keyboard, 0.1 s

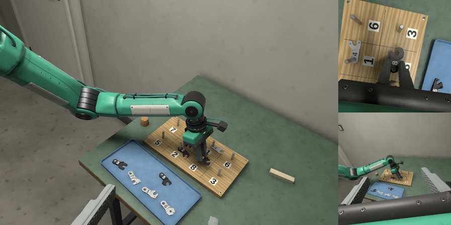R 2 276 135, 31 26 91, 95 -3 -32, 110. L 156 737 580, 24 95 -20, -64 -1 -77, 17. Camera 1617, 4 68 74, 100 -6 0

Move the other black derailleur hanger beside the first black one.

L> f3 x17
